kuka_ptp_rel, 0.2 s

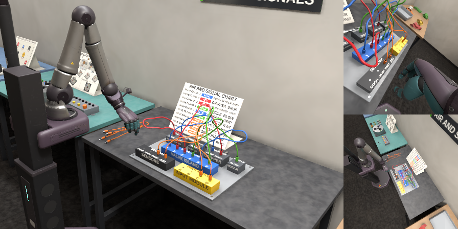R joints 17 23 -3 142 80 -31 -18, 321 -187 981, 8 1 -100, 10 -100 0, 13, tips 15 27 124, 15 67 125, 6 43 74, -10 40 66, -22 39 60. Torso joints 785. Base. Camera -661 -1316 1726, 68 61 -40, 67 -74 2

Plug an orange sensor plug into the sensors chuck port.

PTP_REL {A1 -3.70, A2 0.23, A3 2.31, A4 -1.72, A5 12.56, A6 -3.54, A7 -9.06}
GRIP(12.9)
SET_base({forward -0.2, left 0.3, turn_left 0.01})
